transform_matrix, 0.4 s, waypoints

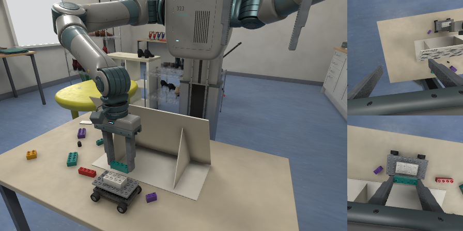R 643 -33 847, 0 0 -100, -1 -100 0, 63. L 551 286 1215, 0 0 -100, 0 -100 0, 128. Base. Camera 1050 301 1249, -84 -34 -42, -39 92 3
right matrix: 1.000 -0.012 0.002 0.643 -0.012 -1.000 0.000 -0.033 0.002 0.000 -1.000 0.847; gripper: 0.063
left matrix: 1.000 0.000 -0.002 0.551 0.000 -1.000 0.000 0.286 -0.002 0.000 -1.000 1.215; gripper: 0.128
base: 0.000 0.000 0.000

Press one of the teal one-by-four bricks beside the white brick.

right matrix: 1.000 -0.003 0.001 0.643 -0.003 -1.000 0.000 -0.034 0.001 0.000 -1.000 0.833; gripper: 0.046
left matrix: 1.000 0.000 -0.003 0.551 0.000 -1.000 0.000 0.286 -0.003 0.000 -1.000 1.215
